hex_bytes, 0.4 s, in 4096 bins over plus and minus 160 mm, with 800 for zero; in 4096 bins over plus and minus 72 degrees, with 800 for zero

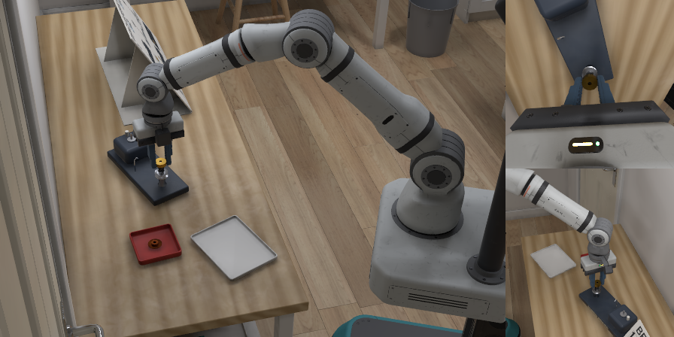R -207 1263 1579, -1 100 0, 93 1 37, 26. Camera 1356, 1 63 78, 100 -1 0

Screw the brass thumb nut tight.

8088068017F8806B9E9FF
